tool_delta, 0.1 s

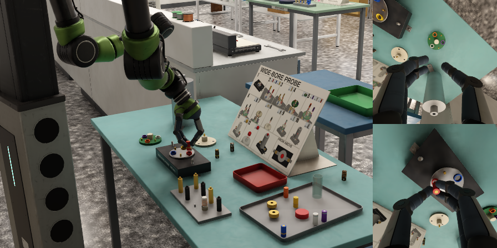R -24 663 1629, 0 100 0, -96 0 28, 3, tips 0 -11 145, 12 10 147, -12 8 146. L -162 523 1877, 0 100 0, -80 0 60, 25, tips 0 22 146, 12 -20 147, -12 -20 147. Base. Camera 1511, -2 34 94, 100 5 0

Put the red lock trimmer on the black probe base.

R500499504499499500497t500505498i500494498m500496499 L500500500t500500500i500500500m500500500 B500500500
